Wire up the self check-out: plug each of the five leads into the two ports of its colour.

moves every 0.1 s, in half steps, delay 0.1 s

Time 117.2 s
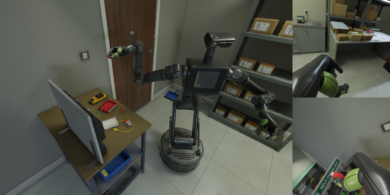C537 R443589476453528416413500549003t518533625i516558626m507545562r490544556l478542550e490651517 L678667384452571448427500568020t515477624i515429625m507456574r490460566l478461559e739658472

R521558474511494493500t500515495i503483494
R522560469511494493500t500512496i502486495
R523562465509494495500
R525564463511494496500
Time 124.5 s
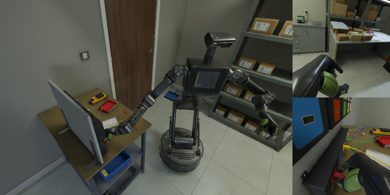C537 R432712401455581461431496572003t515534624i516559626m507545562r490544556l478542550e509670467 L678667384452571448427500568020t515477624i515429625m507456574r490460566l478461559e739658472

R494498488499500502500
R494498488t507525490
hold
hold
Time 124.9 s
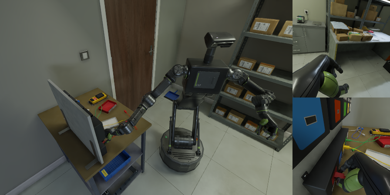C537 R431712400454581462431495572003t515534624i515559626m507545562r490544556l478542550e509669466 L678667384452571448427500568020t515477624i515429625m507456574r490460566l478461559e739658472

R497500495497494500500
R497500500497492500500
R497498503498492499500
R499498507500492500500
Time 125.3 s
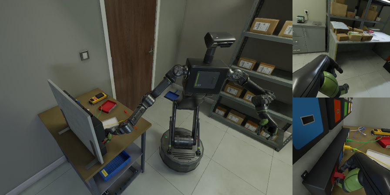C537 R431712401456580460429495570003t516534624i516559626m507545562r490544556l478542550e508670468 L678667384452571448427500568020t515477624i515429625m507456574r490460566l478461559e739658472

hold
hold
R500496503
hold
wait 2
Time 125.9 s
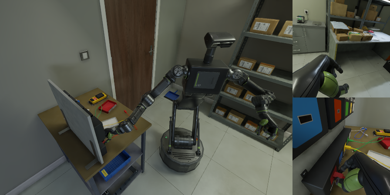C537 R432712401457581459427495568003t518533624i516559626m507545562r490544556l478542550e507671471 L678667384452571448427500568020t515477624i515429625m507456574r490460566l478461559e739658472

Le486528501
Le467556502
Le456570503
Le449568502
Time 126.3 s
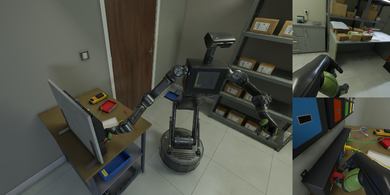C537 R432712401457580459427495568003t518533624i516558626m507545562r490544556l478542550e507671471 L678667384452571448427500568020t515477624i515429625m507456574r490460566l478461559e736664472

L500500503e442568502
Le438566501
L502500504e433562497
Re494496501 Le429556496
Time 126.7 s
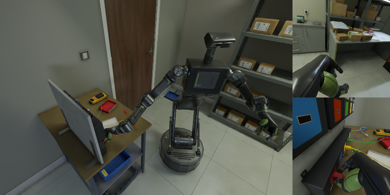C537 R432712401457580459427495568003t518533624i516558626m507545562r490544556l478542550e507671471 L678667384452571448427500569020t515477624i515429625m507456574r490460566l478461559e725678473

L500500503e423552494
L502500501500500500500e433540494
Le463520495
hold
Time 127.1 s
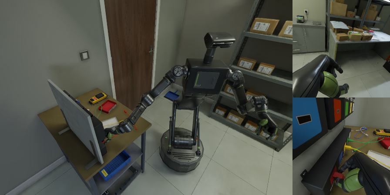C537 R431712401457580459427495568004t518533624i516558626m507545562r490544556l478542550e507671472 L678667384452571448427500569020t515477624i515429625m507456574r490460566l478461559e710689472

hold
Rt503521492i504478491 L512504504502498501500
Rt501508498i501491498 L528510507504498501500
Rt500499500i500501500 L552520512506496502500
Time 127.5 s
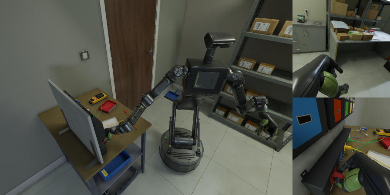C537 R431712401457580459427495568004t517533624i516558626m507545562r490544556l478542550e507671472 L680668384452571449427499568020t515477624i515429625m507456574r490460566l478461559e709690472

Rt501497500i500503500 L574528517507494504500
Rt501496499i500505499 L589534524509492502500
R503494503t499490499i499513499m500500502r500500503l500500503 L597536527509492502500
R508486506t498490499i499510499m500499507r500498506l500499503 L598538531509492505500
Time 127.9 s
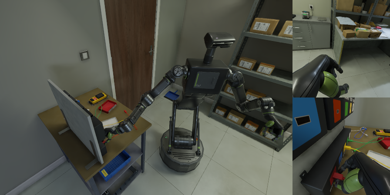C537 R431712402457580459427495568010t518528624i516562626m507545562r490544556l478542550e506671472 L695674388453573451424494565020t515477624i515429625m507456574r490460566l478461559e713689481

R516476513t498496500m500499505r500496505l501498506 L599536534509492505500
R527460517498498499500i500501500m499500506r500498505l501499503 L596534540507490504500
R540450520498496499500t499503500m499500506r500501503l501498503 L596532547506490502500
R555458509499490502500t499502500r500501503l501499503 L592530555504490501500
